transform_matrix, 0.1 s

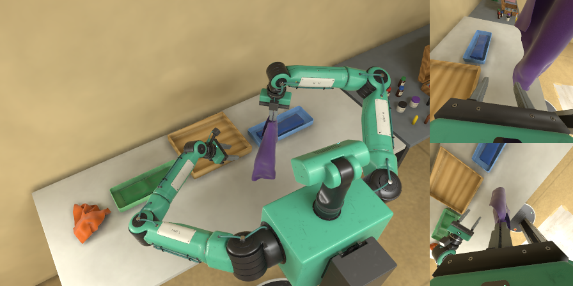R 521 -129 452, -1 -1 -100, -66 -75 1, 3. L 602 4 223, 0 -82 -57, -100 0 0, 58. Base. Camera -326 536 1566, 58 -28 -77, -46 -89 -2
right matrix: 0.751 -0.661 -0.006 0.521 -0.661 -0.751 -0.005 -0.129 -0.001 0.008 -1.000 0.452; gripper: 0.003
left matrix: 0.004 -1.000 0.000 0.602 -0.575 -0.002 -0.818 0.004 0.818 0.004 -0.575 0.223; gripper: 0.058
base: 0.000 0.000 0.000

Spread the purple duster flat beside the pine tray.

right matrix: 0.751 -0.660 -0.006 0.521 -0.660 -0.751 -0.005 -0.129 -0.002 0.008 -1.000 0.453; gripper: 0.005
left matrix: 0.002 -1.000 0.000 0.599 -0.575 -0.001 -0.818 -0.010 0.818 0.002 -0.575 0.243
